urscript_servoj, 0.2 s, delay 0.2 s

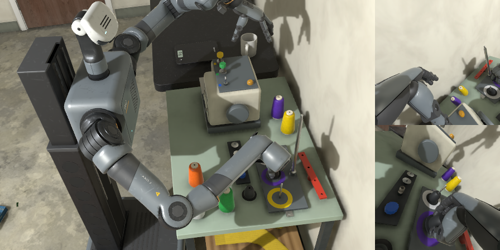R joints 44 40 -43 92 78 -65 -33, 601 -74 36, 1 0 -100, 26 97 1, 26, tips 16 26 123, 25 67 125, 6 69 124, -14 61 121. L joints 69 76 -29 121 79 -98 57, 534 210 407, 0 0 -100, -100 0 0, 96, tips 17 13 122, 29 -106 123, 6 -107 125, -18 -107 121. Torso joints 566. Camera 431 -995 1184, -9 71 -70, 100 4 -8
servoj([0.7656, 0.7016, -0.7432, 1.5993, 1.3549, -1.1388, -0.5737]) # right
rq_move(187) # right
set_thumb([0.016, 0.026, 0.123]) # right
set_index([0.025, 0.067, 0.125]) # right
set_middle([0.006, 0.069, 0.124]) # right
set_ring([-0.014, 0.061, 0.121]) # right
servoj([1.2041, 1.3303, -0.5116, 2.1159, 1.3862, -1.7094, 0.9882]) # left
rq_move(0) # left
set_thumb([0.017, 0.013, 0.122]) # left
set_index([0.029, -0.106, 0.123]) # left
set_middle([0.006, -0.107, 0.125]) # left
set_ring([-0.018, -0.107, 0.121]) # left
set_torso([0.566])

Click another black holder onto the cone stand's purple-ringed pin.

servoj([0.7470, 0.6748, -0.7681, 1.5436, 1.3466, -1.1130, -0.6119]) # right
rq_move(227) # right
set_thumb([0.022, 0.069, 0.102]) # right
set_index([0.023, 0.039, 0.113]) # right
set_middle([0.006, 0.054, 0.119]) # right
servoj([1.2111, 1.3187, -0.5229, 2.0997, 1.3787, -1.7101, 0.9815]) # left
set_torso([0.565])
